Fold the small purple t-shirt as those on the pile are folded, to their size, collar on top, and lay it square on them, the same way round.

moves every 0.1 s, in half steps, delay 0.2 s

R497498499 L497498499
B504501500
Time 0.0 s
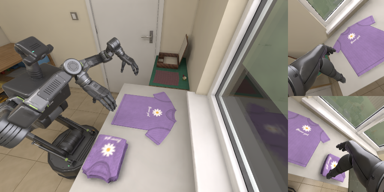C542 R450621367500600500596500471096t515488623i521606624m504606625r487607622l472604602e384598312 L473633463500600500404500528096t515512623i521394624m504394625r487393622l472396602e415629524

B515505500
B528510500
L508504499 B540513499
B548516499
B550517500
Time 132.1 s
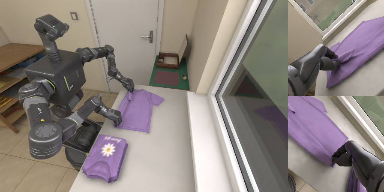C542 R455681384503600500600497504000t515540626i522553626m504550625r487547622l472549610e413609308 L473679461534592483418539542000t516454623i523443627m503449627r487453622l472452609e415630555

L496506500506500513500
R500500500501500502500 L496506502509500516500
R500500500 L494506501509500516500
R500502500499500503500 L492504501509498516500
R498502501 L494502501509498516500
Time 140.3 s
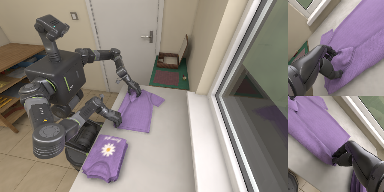C542 R455684384500600500600500500000t515540626i522553626m504550625r487547622l472549610e415611310 L480686459500600500407500537056t515489623i520418624m504418624r488424621l473422610e432633543

L505502498t505452483i500525496m500513498
L505502498t504468487i500520496m500512498r500504500l500504500
L504500498t501490497i500511497m500508499r500508500l500507500
L504500498t500499502i500509499m500504501r500509500l500508500
L504502498t499505504i500506500r500507500l500507500
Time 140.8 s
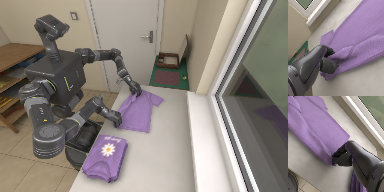C542 R455684384500600500600500500000t515540626i522553626m504550625r487547622l472549610e415611310 L482686458500600500407500537002t517451616i520434624m504433623r488426622l473425610e433633542

Lt499508504i500503500m500500501r500505500l500505500
L500502500t499508504m500500501r500504500l500504500
Lt499507503i501500500m500499501r500503500l500503500
Lt499507503i501499501
Lr500501500
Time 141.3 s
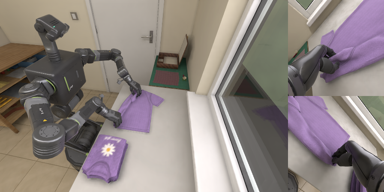C542 R455684384500600500600500500000t515540626i522553626m504550625r487547622l472549610e415611310 L483686458500600500407500537010t516461622i521437624m504434624r488437622l473435610e434633542

Lt500505502i500498501r500501500l500501500
hold
Lt500504501r500501500l500501500
hold
hold
Lt500503501
hold
Lt500503501
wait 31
L493504503t500503501
L489504505t500504501m500500501r500499500l500499500
L485504506t500506501m500501501r500497500l500497500
L485504506i500501500r500496500l500496500
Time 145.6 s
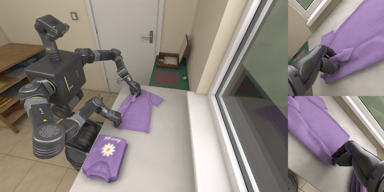C542 R455684384500600500600500500000t515540626i522553626m504550625r487547622l472549610e415611310 L482685458500600500407500537016t515465624i521435625m504434625r488439622l472437610e433633542

L485504506t500506501
L484504507t500505501m500501500
L484504507t500505501
L483504505t500505501
L485504506i500501500
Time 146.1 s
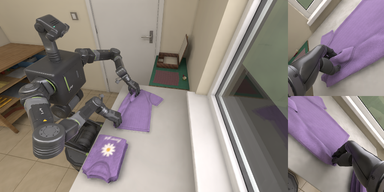C542 R455684384500600500600500500000t515540626i522553626m504550625r487547622l472549610e415611310 L479685460500600500407500537019t515470624i521435625m504435626r488435622l472433610e431633544

L485504506m500501499
L485504506
L484504507t500504501m499500500
L484504507m500499500
L485504506
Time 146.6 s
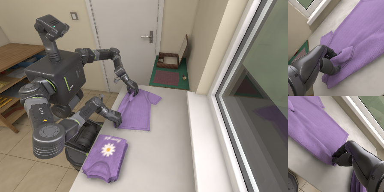C542 R455684384500600500600500500000t515540626i522553626m504550625r487547622l472549610e415611310 L476685461500600500407500537020t515471624i521435625m504436625r488435622l472433610e429632546

hold
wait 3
Lt500503500
Lt500506500i500498500m500497500r500497500l500497500
L496500502t500513500i500491501m500492501r500492500l500492500
L496494502t500514500i500490500
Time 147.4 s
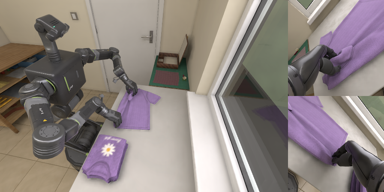C542 R455684384500600500600500500000t515540626i522553626m504550625r487547622l472549610e415611310 L474685462500600500407500537022t515472624i521435625m504435625r488434622l472432610e428632547

L498486501498500501500t500512500i500490500m500495500
L498476501r500498500e503484501
L502470499500500500500t500497500i501500500
L504468498t500494500i500503500
L505466496500502500500t500494500
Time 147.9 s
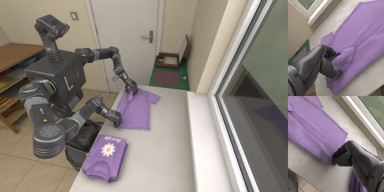C542 R455684384500600500600500500000t515540626i522553626m504550625r487547622l472549610e415611310 L474681462499600500407499537045t515486624i521424625m504427625r488427622l472425610e429629547

L507466495500504500500
L510466493500504500500t500498500
L513468494500504500500
L513470494500506500500
L513470494500506500500
